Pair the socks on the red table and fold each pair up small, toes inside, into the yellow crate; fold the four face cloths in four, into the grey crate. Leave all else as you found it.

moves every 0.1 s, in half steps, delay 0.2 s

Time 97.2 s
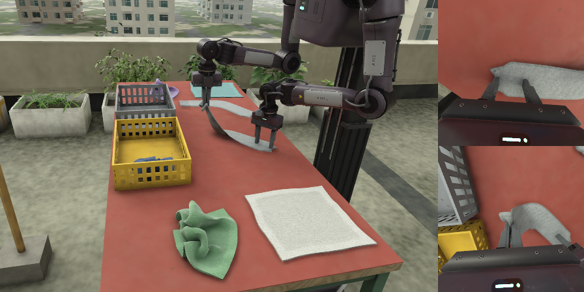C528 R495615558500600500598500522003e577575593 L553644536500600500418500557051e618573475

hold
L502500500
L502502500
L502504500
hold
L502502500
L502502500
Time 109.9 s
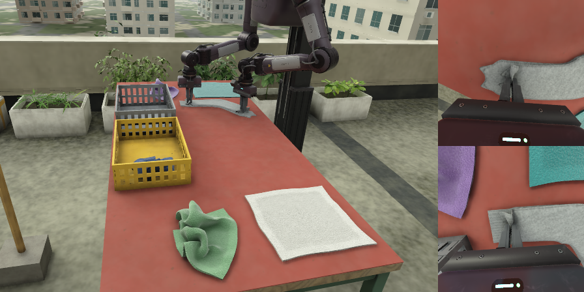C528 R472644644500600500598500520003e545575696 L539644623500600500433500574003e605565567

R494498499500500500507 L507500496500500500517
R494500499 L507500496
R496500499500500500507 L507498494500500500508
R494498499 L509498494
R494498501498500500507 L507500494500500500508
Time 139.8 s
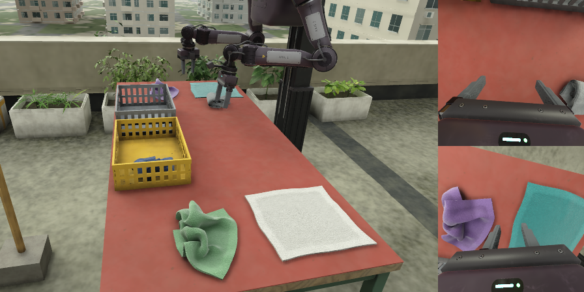C528 R466622699498600507586498550045e555573710 L511623590483598489473506596110e607566570

L502500571501502504500
L502502571
L502504571502502501500
L503504573502502501500
L503504573503502503500
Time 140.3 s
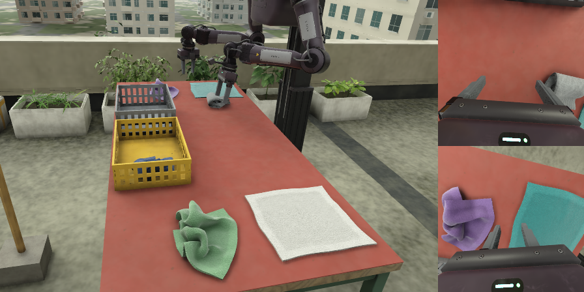C528 R466622699498600507586498550045e555573710 L511624607480597489474506596110e594566559

L502504571
L502506571503502503500
L502508571503502503500
L502512571503504503500
R502498500 L502518569
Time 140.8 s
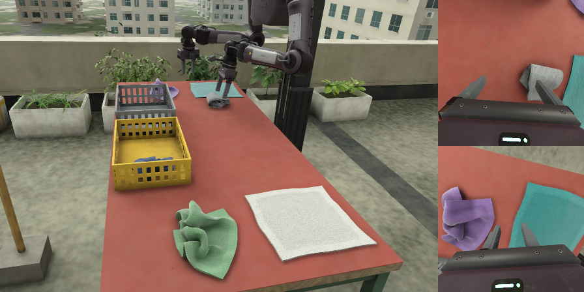C528 R466622699498600507586498550045e555573711 L511626627478597491475504597110e578569560

L503526565503502503500
L503534559503502503500
L500548535502502501500
L498560511502502501500
L500554498
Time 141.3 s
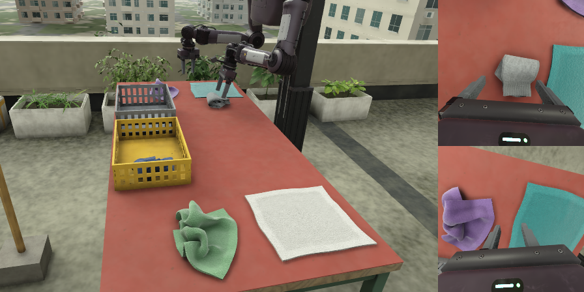C528 R466622699498600507586498550045e555573711 L511632645475597493478501597110e566571569

L499538496
L500518498
hold
hold
hold
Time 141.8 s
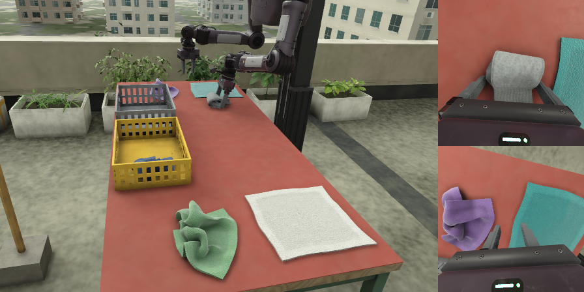C528 R466622699498600507586498550045e555573711 L510644646474596494478501598110e566572572

hold
hold
L501498498
hold
hold
L504500499
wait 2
L500500498
L500502498
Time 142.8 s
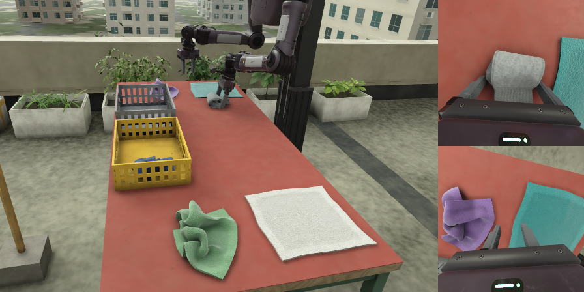C528 R466622699498600506586498550045e555573710 L510644646474596494478500598110e566572572

L502504500
L502504500
hold
L500502500500500500486
hold
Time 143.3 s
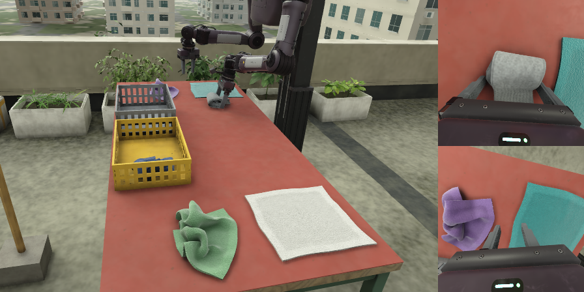C528 R466622699498600506586498550045e555573710 L510645646474596494478500598110e566572572

hold
L501502498
L501502498500500500490
L501504498500500500490
L501504498500500500493
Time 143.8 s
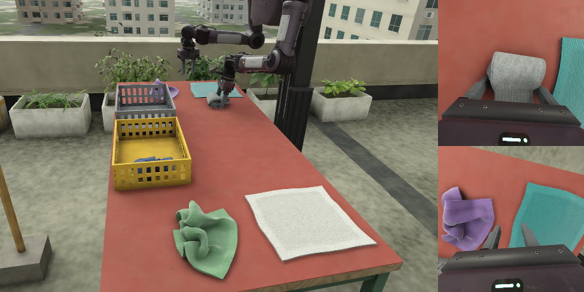C528 R466622699498600507586498550045e555573710 L510645646474596494479500598096e566572573

hold
L501504498500500500490
L501504498500500500490
L501504498500500500496
hold
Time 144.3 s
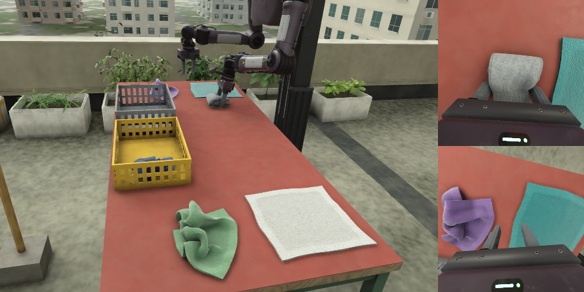C528 R466622699498600507586498550045e555573710 L509645646475597494479500598072e567572573

L501502498500500500490
L501504498500500500490
L500504498500500500494
hold
L501502498500498502490
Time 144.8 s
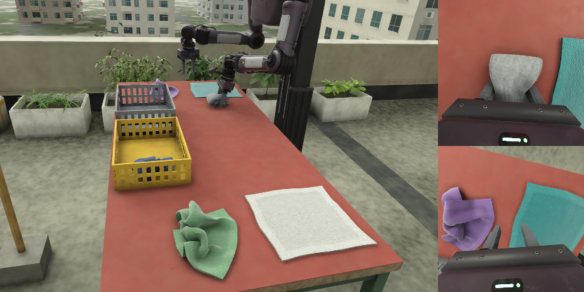C528 R466622699498600506586498550045e555573710 L509645646475597494479500598059e567572573

L501504496500498502490
L500504498500500500497
hold
L500502500500500500490
L500502500500500502490
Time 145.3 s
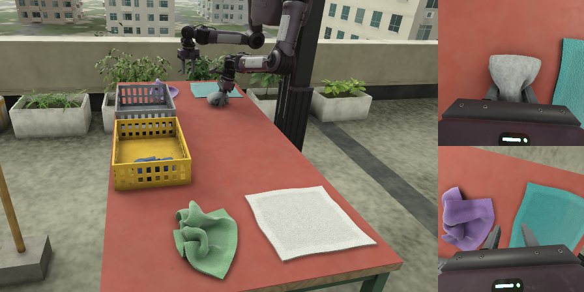C528 R466622699498600507586498550045e555573710 L509645646475597494478500598041e567572573

L500504498500500502494
L500504498500500500500
L500504500500500500490
L500502500500500500490
L500504498500500500490
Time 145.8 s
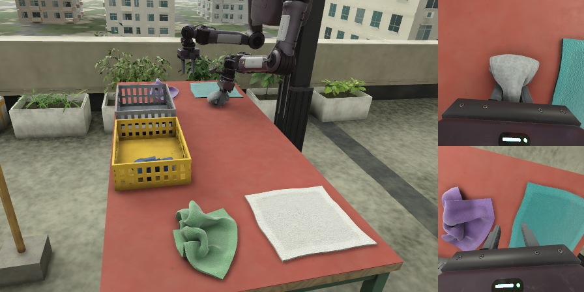C528 R466622699498600507586498550045e555573710 L509645646475597494478500598027e567572573

L501504498500500500490
L501504498500500500491
L501504498500500500491
L501504498500500500491
hold
L500504498
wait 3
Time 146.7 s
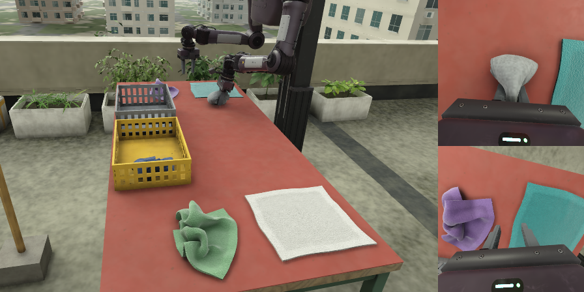C528 R466622699498600507586498550045e555573710 L509645646475597494478500597017e567572573

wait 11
L501502496
L501484496500502502500
L504460493
L505434487498500500500
R504498499502500500500 L504416474
L494420454498496500500
L483434434498492499500
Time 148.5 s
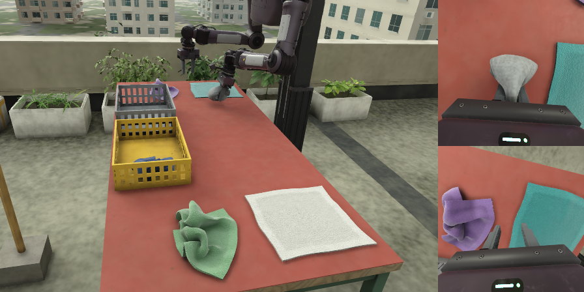C528 R466622699498600506586498550045e555573711 L509637645474596494478500598017e567571570

L476444421498492499500
L475452418496494499500
L474458416496496501500
L472464414498494500500
L473472412498494500500
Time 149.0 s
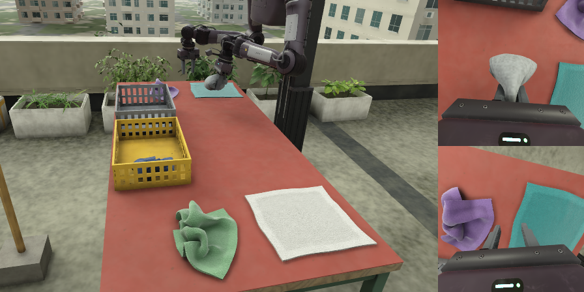C528 R466622699498600507586498550045e555573711 L504619627476597491473502596017e576570563

L475478409498494500500
L475480407
L476484407498496500500
L476486407498494500500
L476486407
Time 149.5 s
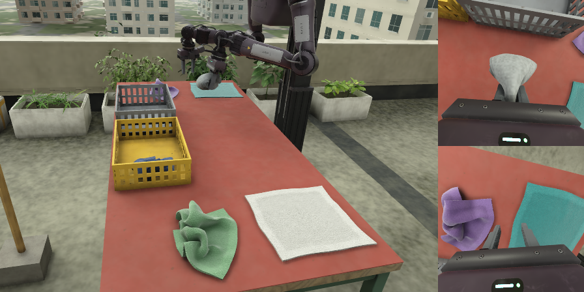C528 R466622699498600507586498550045e555573711 L496611602476597489469503595017e589570567

L476488407500496500500
L475490407500494502500
L475490407
L473490408498496500500
L469490409498494500500
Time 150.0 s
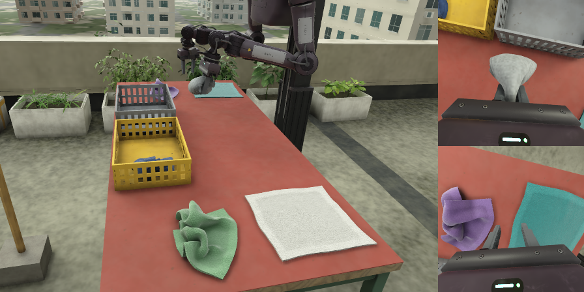C528 R466622699498600507586498550045e555573711 L489608576477597489465502594017e591573582

L463492410500494500500
L457494413500496500500
L452496417500494502500
L449498419
L445498422499496502500
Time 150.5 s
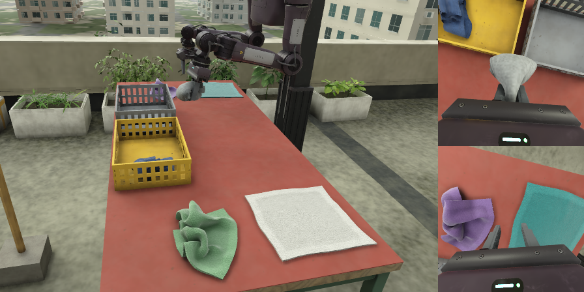C528 R466622699498600507586498550045e555573711 L479607551477597488462502592017e575575587

L444500425499494502500
L440504428500494500500
L433506433500494500500
L431508440500494502500
L443510456500494502500
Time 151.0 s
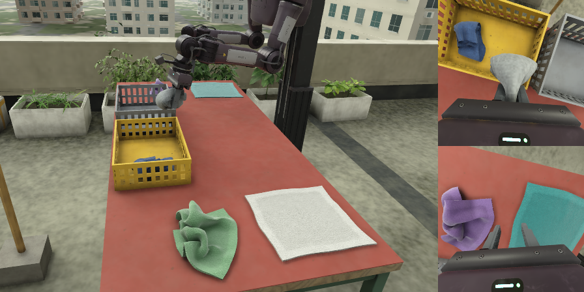C528 R466622699498600507586498550045e555573711 L463607529477597488458502591017e555570578

L457508475
R502498501 L479502490
hold
hold
L502498501
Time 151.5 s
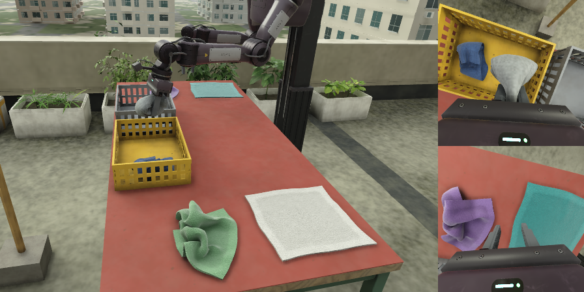C528 R466622699498600507586498550045e555573711 L449610519477597488455501589017e541562570

L500498502500498500500
hold
L502498501
hold
hold
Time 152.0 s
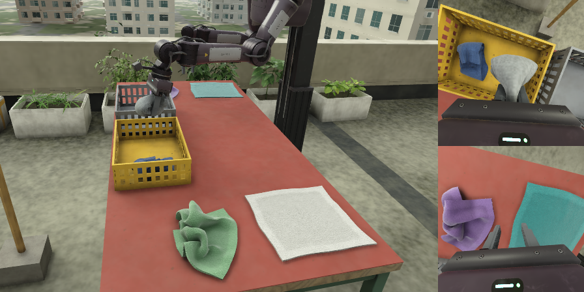C528 R466622699498600507586498550045e555573711 L449610519477597488455501589017e541562570

hold
hold
hold
hold
L502498500
hold
hold
L502498501
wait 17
R502502501 L502500501
R502512501e497514497 L502510501e499510496
R502528500e495532497 L502528501e497528497
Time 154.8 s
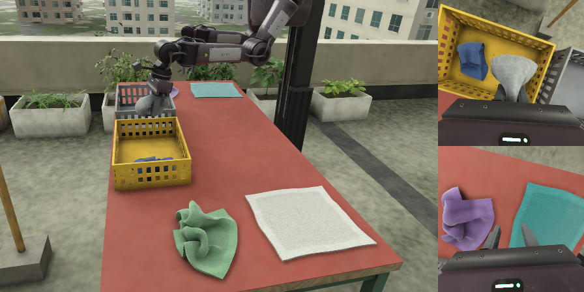C528 R466622699498600507586498550045e555573711 L449610519477597488455501589017e541562570

R502540500e495542497 L502542500500498500500e498540499
R500544500e495544497 L500542500e498540499
R500540502e494542499 L500538502e498540499
R502528501e494536501 L502526501e498532499
R502512501e494518501 L504510501
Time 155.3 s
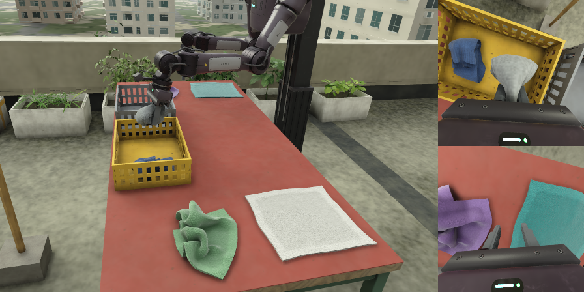C528 R466632699498600507586498550045e555581711 L449620519477597487455501589017e541570569

hold
L502498501
hold
hold
hold
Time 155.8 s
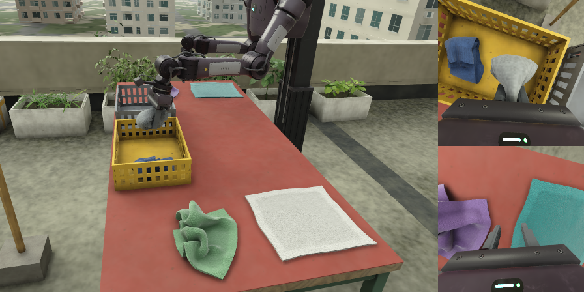C528 R466634699498600507586498550045e555586711 L449622519477597487455501589017e541575569

L501508498
L499518496502500500500
L499528494501502498500
L498536492501502496500
L499540494501502498500
L500540498
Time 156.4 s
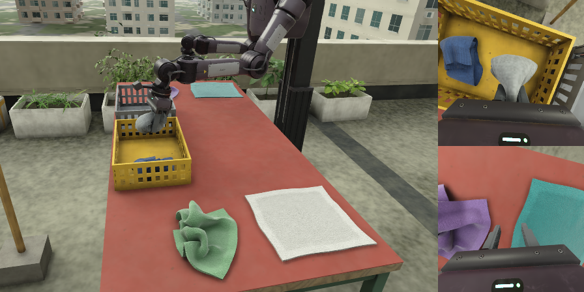C528 R466634699498600507586498550045e555586711 L449626518478597489455501590017e540574568

L500540502500500500500
L500538502
L502532500
L502522500
L502510501
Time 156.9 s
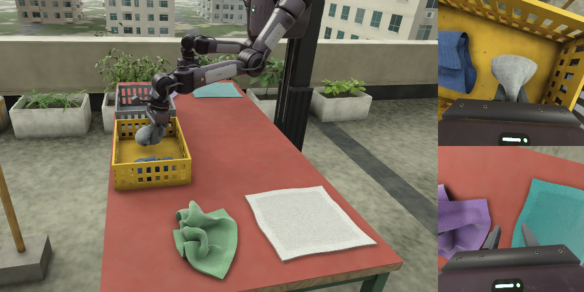C528 R466634699498600507586498550045e555586711 L448637517480597490457501590017e538571567

hold
hold
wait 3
L503498503
hold
hold
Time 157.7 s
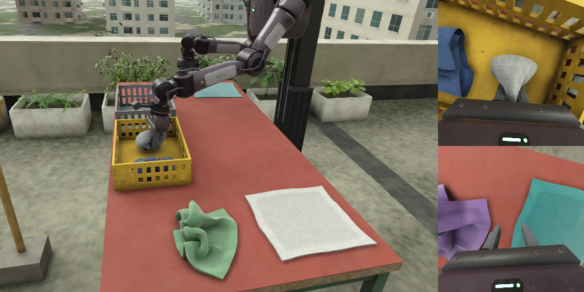C528 R466634699498600507586498550045e555586711 L448642517480597490457501590017e537571566

hold
L502496501500500500516
L502496501500500498536
L502496501
hold
L502496501
hold
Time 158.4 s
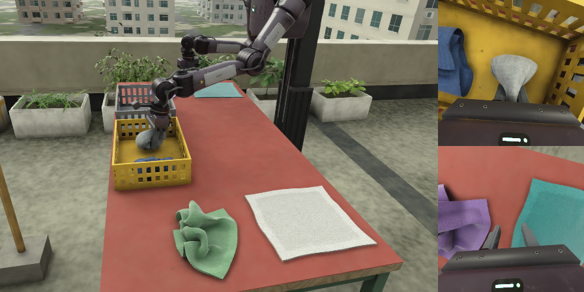C528 R466634699498600507586498550045e555586711 L448641517480598490457501590017e537571566

hold
L500498502500500500520
L500496502
L502494501500500500521
L502494501
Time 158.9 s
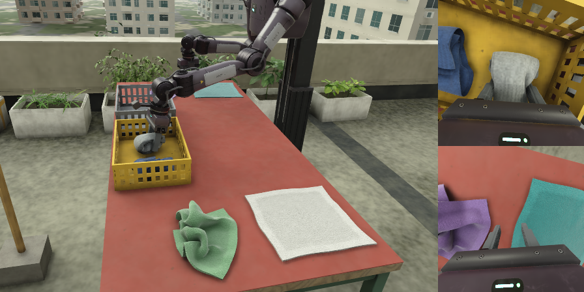C528 R466634699498600507586498550045e555586711 L448641517481598490457501590067e537571566

L502492501
L502482501
L504470501
L504454501
L507440503
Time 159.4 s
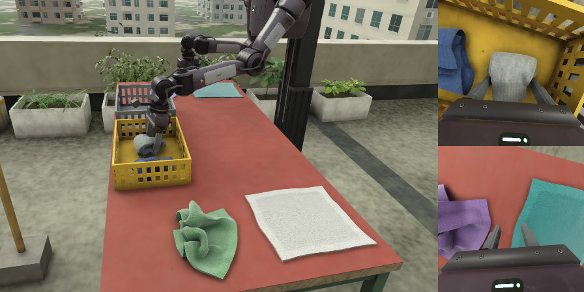C528 R466634699498600507586498550045e555586711 L448639517481598490457501590088e537571566

L509434504502498500497
L513436503501498498500
L517438504501498496500
L522442505503496493500
L522454505
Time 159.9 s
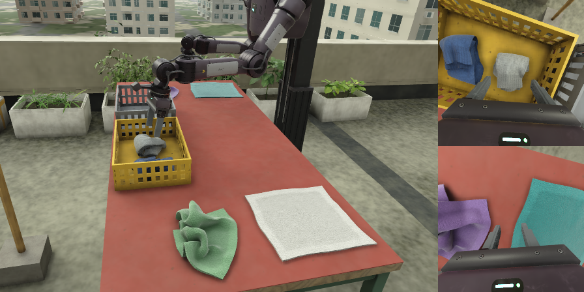C528 R466634699498600507586498550045e555586711 L449624518481598490456501590088e539573568

L517466502501498498500
L509482502501498498500
hold
hold
L502500501500500500497
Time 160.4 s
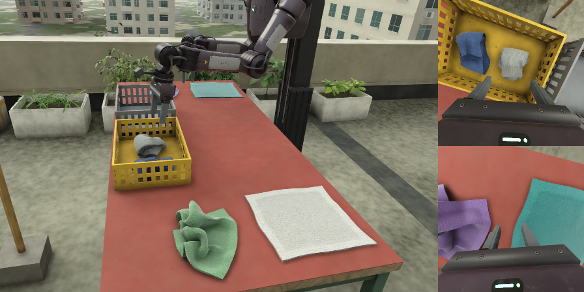C528 R466634699498600507586498550045e555586711 L454613519485598491454501589085e540573568

hold
hold
hold
R502490500e495492497 L502488501e497488497
R502474500e495476497 L502472501e497472497
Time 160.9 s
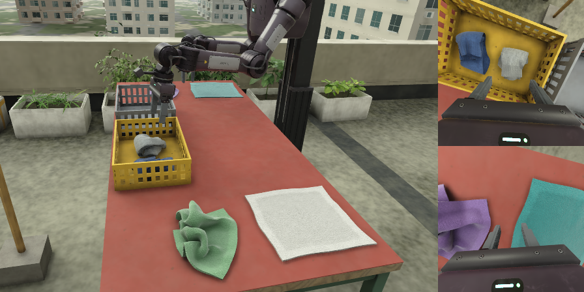C528 R466634699498600507586498550045e555586711 L454613519485599491454501589082e540573568

R502460501e496464499 L502460500e496460499
R502458501e496460499 L502458501e496456499
R502466501e495462497 L502464501e498458499
R502480501e495476497 L502478500e497472497
Re495494497 L502494501
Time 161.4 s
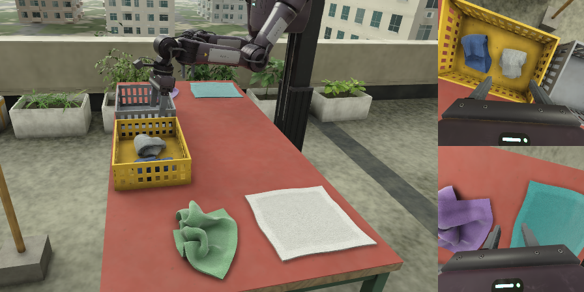C528 R466627699498600507586498550045e555579711 L454605519485599491454501589082e540566568

hold
hold
hold
hold
B500500496
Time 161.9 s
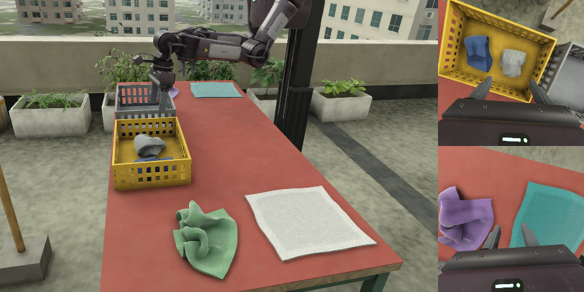C528 R466624699498600507586498550045e555576711 L454603519485599491454501589082e540563568

B500499486
B500497472
B501494458
B501493447
B500492438
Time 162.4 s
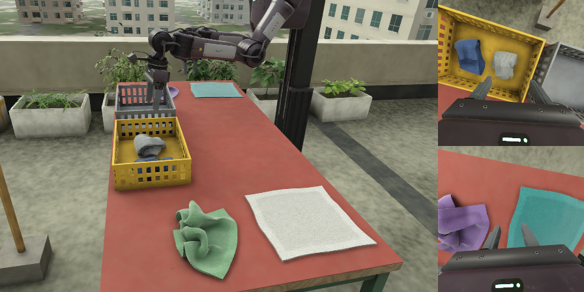C528 R470624706499600508589498545045e558576712 L446603526485599492459501591082e536563570

B500491432
B501491429
B501491428
B500491430
B500492435
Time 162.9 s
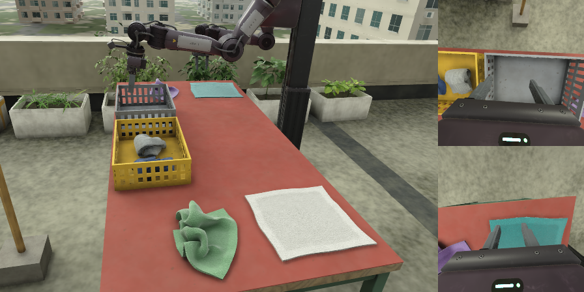C528 R486624737501600507598498521045e572576720 L418603569483599496483501599082e517563587

B500493443
B501494454
B501496466
B500498479
hold
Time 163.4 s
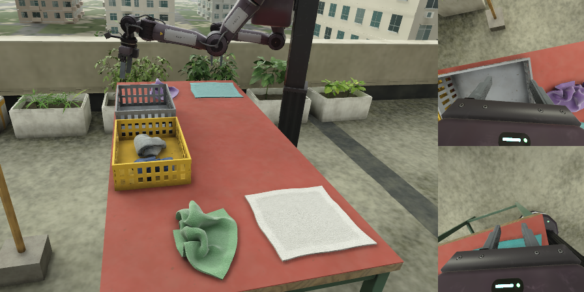C528 R507624759502600507600498499045e588576724 L404603611483599500505501600082e504563608

hold
hold
hold
hold
hold
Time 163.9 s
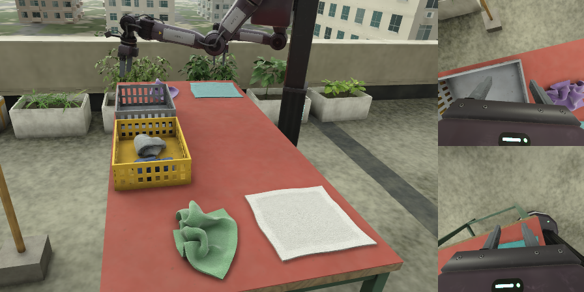C528 R509624761502600507600498497045e591576724 L403603614483599500508501600082e502563611

hold
hold
L506498501
L522498505500492500500
L540498513500484500496
R501500498 L563500523502476501500
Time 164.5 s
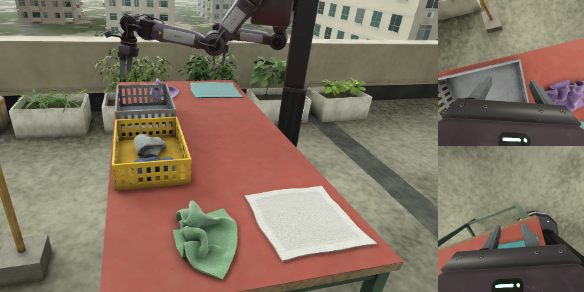C528 R509624761503600507600498497045e591576724 L403603615483599500508501600082e502564611

R503500495 L579502531502468501493
R503500493 L585504532502466500500
R501500494 L586504534502466500496
R500500492 L582506535502466500500
R500500490 L580508535502466500497
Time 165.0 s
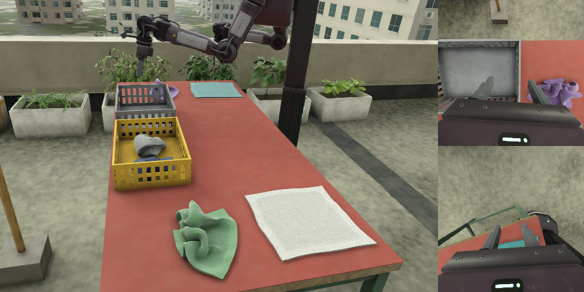C528 R509624760502600507600498497045e591576724 L420604621482598497483500599075e517572610

R499502488 L578510535502466500500
R501502487 L578510537502466500497
R501502485 L576510536504466499500
R499500486498498500500 L574510536504466499497
R498502484496494499500 L573512539506466499500
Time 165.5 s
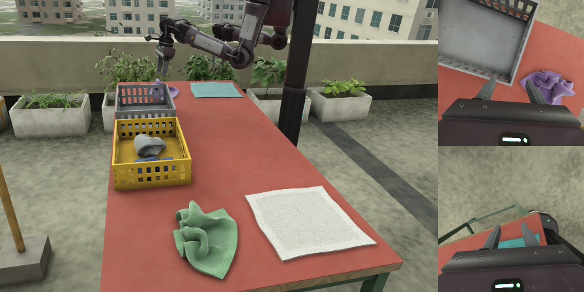C528 R509625757503600507600498497045e591576724 L442606631483598493452498588065e532575601

R495502479496492499500 L569514540505466497500
R494502475494492499500 L567516542505466497500
R492504473494494499500 L568520544508466498495
R491504471496494499500 L568522546508466498500
R491502469496492499500 L564522547505466497497
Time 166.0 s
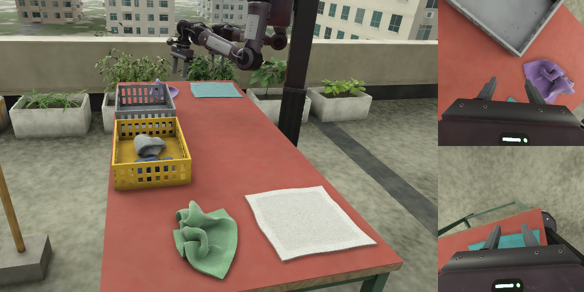C528 R507626752503600504600497502045e590576722 L462610642487599493426495567062e538575593

R491504469494492499500 L562524547505468497500
R491504469494492499500 L560524546508468498497
R491504471494494499500 L557522542508466498500
R492504473496494499500 L554522539507466496500
R492504473496492499500 L554522539507466496500
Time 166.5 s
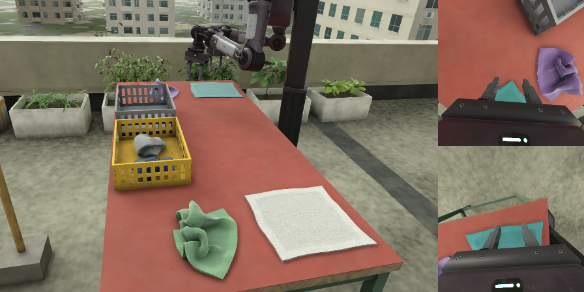C528 R504627744504600499599496510045e588576720 L479617655491599496408493539051e540574590

R492504475496494501500 L559522542507468496496
R492506473497496503500 L566526544507468496500
R491506471497496503500 L570530547509468496500
R492506473499494502500 L568530546509468496500
R493506477499494504500 L560528539509468494497
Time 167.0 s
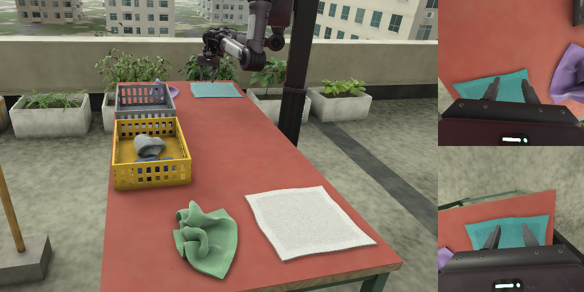C528 R502629738504600495599497515045e586577717 L493623665495600499401495511047e542575592

R494504483 L544522529507474494500
R498502490499498502500 L528514516505482497500
R499502496 L514506507
hold
hold
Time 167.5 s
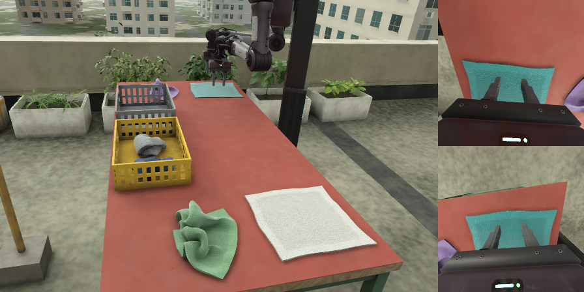C528 R499631732502600493598500519045e586577715 L509630676499600506402500481044e549576597

hold
hold
R501506498 L501508498
R501516496502500501500 L501518498
R503526495504500501500 L503526497498498499500
R503534497504500501500 L501534496496498499500
